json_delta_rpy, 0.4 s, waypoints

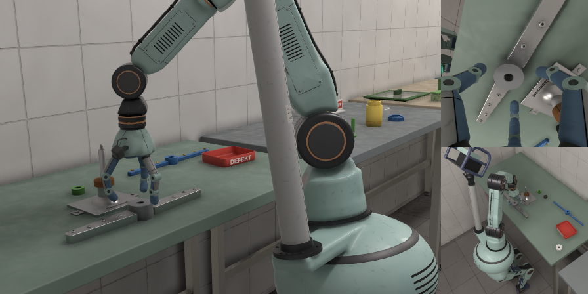R 285 250 54, 1 1 -100, 100 1 1, 88, tips 0 -59 147, 42 24 146, -42 24 147. Base. Camera -616 960 415, 65 -72 -22, -74 -67 -2

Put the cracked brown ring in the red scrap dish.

{"arm": {"position": {"x": 14.4, "y": -1.3, "z": 90.9}, "rotation": {"roll": -0.1, "pitch": 0.1, "yaw": 0.0}, "grip": 0.60, "thumb": {"thumb_x": 0.0, "thumb_y": 8.0, "thumb_z": 0.0}, "index": {"index_x": 2.2, "index_y": 1.8, "index_z": -0.1}, "middle": {"middle_x": -1.9, "middle_y": 1.8, "middle_z": -0.2}}, "base": {"forward": 0.1, "left": 0.0, "turn_left": 0.0}}
